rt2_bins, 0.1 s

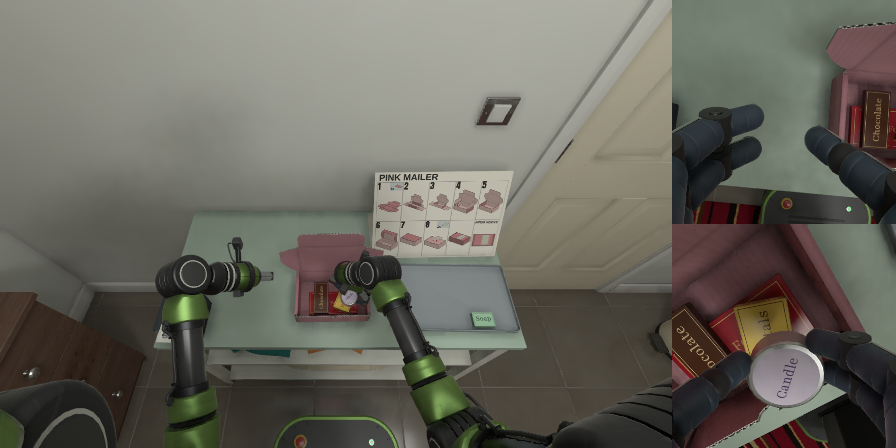R 502 -42 107, 6 -4 -100, -46 -89 1, 37, tips 0 -28 145, 12 22 145, -12 30 147. L 490 209 239, 44 1 -90, 2 -100 0, 26, tips 0 22 145, 12 -21 146, -12 -21 147. Base. Head 0 54. Camera 135 0 985, 57 0 -82, 0 -100 0

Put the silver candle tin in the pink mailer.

0 129 145 123 129 127 131 210 128 128 128 128 128 128 128 128 128 128 128 128 128 128 128 204 128 128 128 128 128 128 128 128 128 128 128 128 128 128
